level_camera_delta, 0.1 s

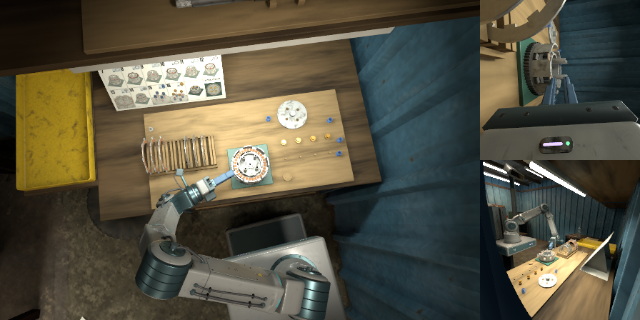R -33 1032 150, 85 16 50, 14 -99 8, 12. Base. Camera 1128, 0 98 19, 100 0 0

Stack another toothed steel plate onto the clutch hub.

R487495501495504516500 B500500500
